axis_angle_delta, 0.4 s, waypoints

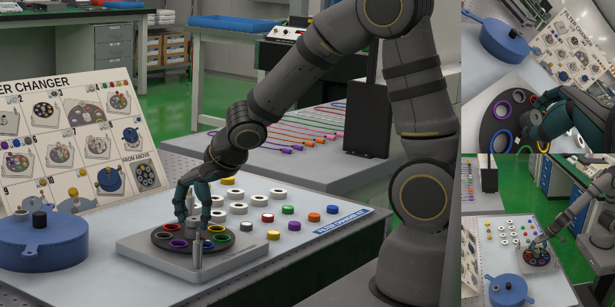R 474 33 76, -1 0 -100, 99 -11 -1, 35, tips 13 15 105, 20 63 105, 6 63 105. Base. Camera -357 995 537, 60 -76 -26, -78 -63 4

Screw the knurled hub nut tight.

position: 0.1 -0.1 -0.1; rotation: 0.00 0.01 1.00 30.8; gripper: 3.5; thumb: 0.0 0.0 0.0; index: 0.0 -0.1 0.0
base: 0.0 0.0 0.0
